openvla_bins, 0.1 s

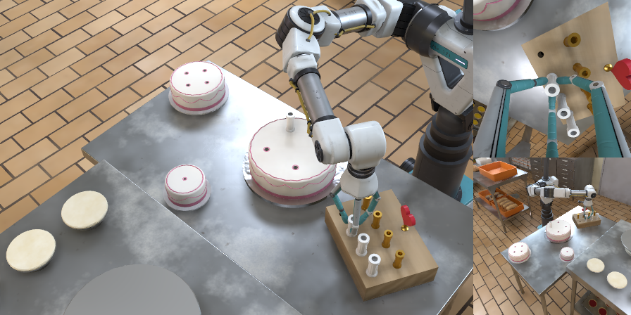R 285 162 1430, 6 67 74, 79 42 -45, 21, tips 0 -16 199, 14 8 199, -15 9 199. Base. Camera 1292, -6 -67 -74

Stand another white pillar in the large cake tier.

128 128 128 128 128 128 5 128 130 128 126 127 128 126 129 128 128 128 128
